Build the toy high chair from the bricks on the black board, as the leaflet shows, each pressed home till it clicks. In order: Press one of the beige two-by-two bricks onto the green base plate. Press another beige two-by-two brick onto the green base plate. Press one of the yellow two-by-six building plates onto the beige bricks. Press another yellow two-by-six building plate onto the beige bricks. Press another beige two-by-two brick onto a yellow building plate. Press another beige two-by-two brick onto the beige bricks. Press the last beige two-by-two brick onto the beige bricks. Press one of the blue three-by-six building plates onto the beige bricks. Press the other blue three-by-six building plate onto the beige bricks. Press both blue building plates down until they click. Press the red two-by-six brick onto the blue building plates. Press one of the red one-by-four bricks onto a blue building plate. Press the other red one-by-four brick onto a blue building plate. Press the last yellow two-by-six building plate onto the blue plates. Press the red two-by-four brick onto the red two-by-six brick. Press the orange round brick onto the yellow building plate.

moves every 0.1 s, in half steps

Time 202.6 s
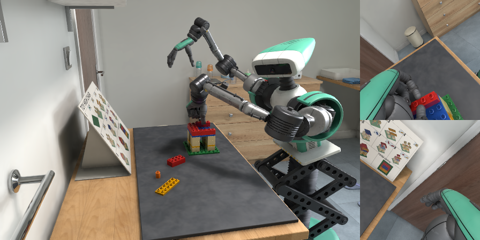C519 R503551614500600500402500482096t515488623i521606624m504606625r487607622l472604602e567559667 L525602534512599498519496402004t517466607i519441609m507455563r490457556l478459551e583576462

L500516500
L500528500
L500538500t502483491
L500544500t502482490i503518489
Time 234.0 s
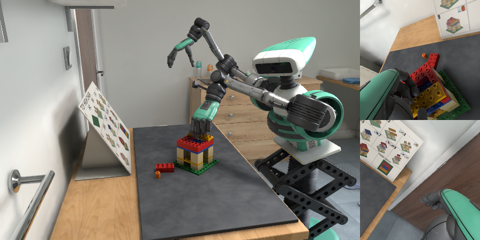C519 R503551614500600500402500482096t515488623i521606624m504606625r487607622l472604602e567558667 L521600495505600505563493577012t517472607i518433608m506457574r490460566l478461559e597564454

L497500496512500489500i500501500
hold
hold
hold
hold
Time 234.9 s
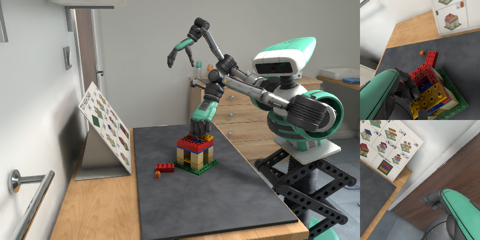C519 R503551614500600500402500482096t515488623i521606624m504606625r487607622l472604602e567558667 L521600494508599509563488577012t517474608i518437608m506457574r490460566l478461559e596565454

Lt501491496i501506497m500500497r500500498l501500498
Lt501487494i502509495r500500497
Lt501486494i502511495m500500497r500500497l501499497
Li502512494m500500497r500500497
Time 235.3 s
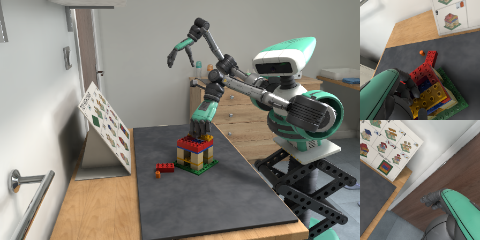C519 R503551614500600500402500482096t515488623i521606624m504606625r487607622l472604602e567558667 L521600495508599510562487577011t517473608i518437608m506457571r490460563l479460557e597565454

L500504500495500503500m500500497r500500497l501500498
L503508504488500509500m500500497r500500497l500500498
L505516505482500514500
L508522507482500514500i502511495m500500497r500500497l500500498
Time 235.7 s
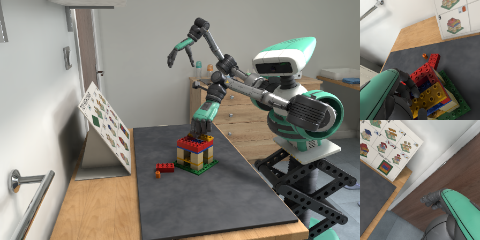C519 R503551614500600500402500482096t515488623i521606624m504606625r487607622l472604602e567558667 L521600495500600501562499578011t517473608i518436607m506457568r490460560l479460554e597565454

L508528507486500509500
L508534507489502504500m500500497r500499498l500499498
L508536507500502498500
L505534505514502487500
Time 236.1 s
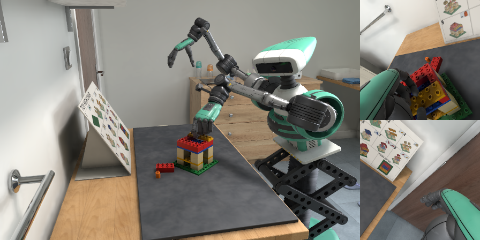C519 R503551614500600500402500482096t515488623i521606624m504606625r487607622l472604602e567558667 L521601495495600497562506578011t517471606i518433605m506457564r491459558l479459552e597565454

L505532503515502483500m500499498r499499499l500499499
L505534505502502491500
L505526505495502497500e500500500
L502512502m500499500r500499499e500494502
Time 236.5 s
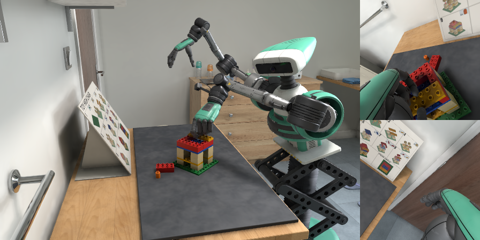C519 R503551614500600500402500482096t515488623i521606624m504606625r487607622l472604602e567559667 L521601495497600499562503578011t517471606i518434604m506455563r490459557l478458551e597565454

L500502498503502493500
L500496498
L500496498
Lt502485493r500499500
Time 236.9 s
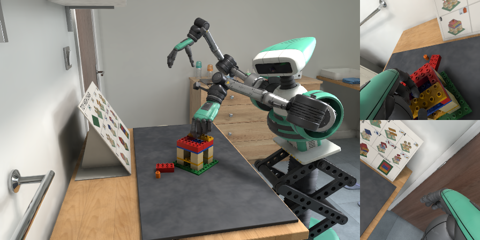C519 R503551614500600500402500482096t515488623i521606624m504606625r487607622l472604602e567558667 L521600495500600500562500578012t517473608i518437607m506455563r490458556l478458551e597564454

hold
hold
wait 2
L501500504500504500500
L504500509500506500500
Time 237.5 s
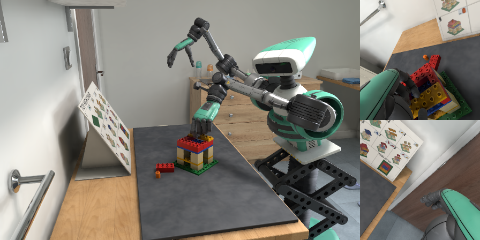C519 R503551614500600500402500482096t515488623i521606624m504606625r487607622l472604602e568558667 L521600495500600500564500577012t517473608i518437607m506455563r490457556l478458551e597564454

L508500517500510500500
L509500525500514498500
R500500502 L511500532500520498500
L514500538500524500500
